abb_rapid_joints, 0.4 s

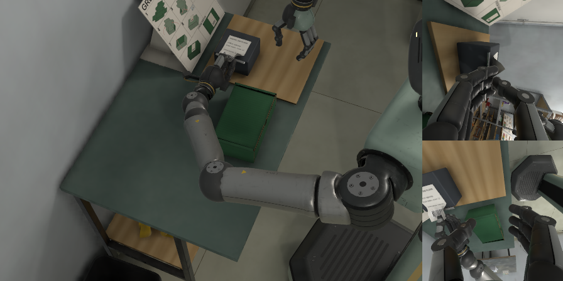R joints 118 46 -111 109 -71 25 -28, 507 -182 1002, -2 24 -97, -100 -7 0, 60, tips 0 -40 145, 23 38 147, 0 38 146, -23 38 146. L joints 73 22 -102 65 2 31 -107, 686 -97 900, 20 -95 -25, 6 -25 97, 0, tips 0 7 144, 23 1 145, 0 -7 147, -23 0 145. Torso joints 695. Base. Camera -17 823 2371, 33 -38 -86, -81 -59 -5
T_ROB_R: MoveAbsJ [117.8,46.2,-110.6,109.3,-70.8,24.9,-28.5], vmax, fine, tool0;
T_ROB_R: g_MoveTo 60.0;
T_ROB_R: Set_thumb [0.0,-40.0,144.9];
T_ROB_R: Set_index [23.0,37.6,146.9];
T_ROB_R: Set_middle [0.0,37.7,146.3];
T_ROB_R: Set_ring [-23.0,37.5,146.3];
T_ROB_L: MoveAbsJ [72.7,22.4,-102.1,65.5,1.8,31.0,-107.3], vmax, fine, tool0;
T_ROB_L: g_MoveTo 0.0;
T_ROB_L: Set_thumb [0.0,7.3,144.1];
T_ROB_L: Set_index [23.0,0.5,144.7];
T_ROB_L: Set_middle [0.0,-7.0,147.4];
T_ROB_L: Set_ring [-23.0,-0.2,144.8];
Set_torso [694.8];
Set_base [0.0,0.0,0.0];

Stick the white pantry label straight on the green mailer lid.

T_ROB_R: g_MoveTo 60.4;
T_ROB_R: Set_thumb [0.0,-40.3,144.9];
T_ROB_R: Set_index [23.0,37.9,146.9];
T_ROB_R: Set_middle [0.0,38.0,146.4];
T_ROB_R: Set_ring [-23.0,37.9,146.3];
T_ROB_L: MoveAbsJ [84.9,21.0,-105.4,70.7,-11.5,24.8,-101.8], vmax, fine, tool0;
T_ROB_L: Set_thumb [0.0,1.5,141.9];
T_ROB_L: Set_index [23.0,1.0,144.5];
T_ROB_L: Set_middle [0.0,0.3,144.0];
T_ROB_L: Set_ring [-23.0,0.0,144.3];
